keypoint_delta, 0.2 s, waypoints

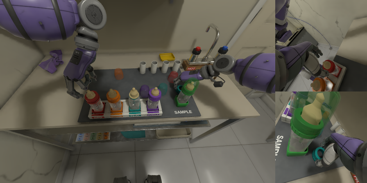R 254 455 368, 0 100 0, -88 0 48, 45, tips 15 18 124, 24 78 125, 6 79 125, -10 40 65. L -188 291 245, 2 100 -2, 50 1 87, 62, tips 18 -9 125, 24 -86 126, 6 -85 125, -10 -40 62. Base. Head -3 53. Camera 488, 0 80 61, 100 0 0

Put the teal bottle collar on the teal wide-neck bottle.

R500493500486500508514500492t502528492i499486497m500485496r500500497 L507486525476501509524499491t497500500i500501500m500499500r500500504 B500500500
